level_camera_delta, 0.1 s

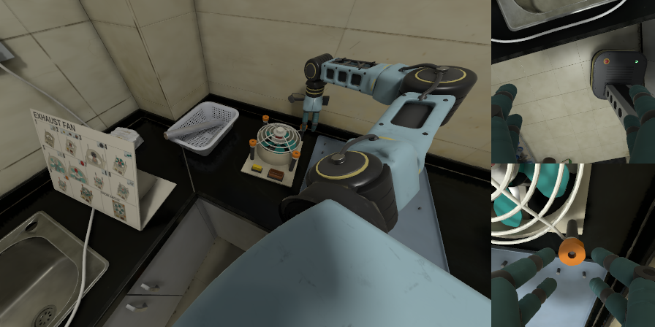R 266 443 565, 14 99 -4, 27 0 96, 36, tips 19 -26 131, 19 27 131, -19 26 131, -19 -26 131. L -396 269 -247, 0 100 0, 67 0 74, 112, tips 19 66 131, 19 -66 131, -19 -66 131, -19 66 131. Base. Head -48 51. Camera 564, 0 78 62, 100 0 0

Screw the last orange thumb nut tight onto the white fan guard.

R499501509500435500499t500500500i500500500m500500500r500500500 L500500500 B500500500
